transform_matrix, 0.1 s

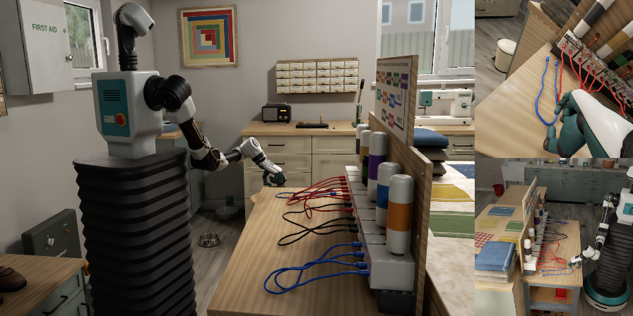R 545 -308 43, -1 0 -100, 25 -97 0, 13, tips 18 27 107, 17 67 107, 6 43 74, -10 40 66, -22 39 59. Base. Camera -1071 -1074 593, 84 50 -22, 50 -86 -4
matrix: 0.968 0.249 -0.005 0.545 0.249 -0.968 -0.003 -0.308 -0.006 0.002 -1.000 0.043; gripper: 0.013; thumb: 0.018 0.027 0.107; index: 0.017 0.067 0.107; middle: 0.006 0.043 0.074; ring: -0.010 0.040 0.066; little: -0.022 0.039 0.059
base: 0.000 0.000 0.000

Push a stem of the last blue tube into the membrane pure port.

matrix: 0.968 0.249 -0.005 0.545 0.249 -0.968 -0.003 -0.310 -0.006 0.001 -1.000 0.035; gripper: 0.011; thumb: 0.018 0.029 0.106; index: 0.017 0.065 0.106; little: -0.021 0.040 0.059
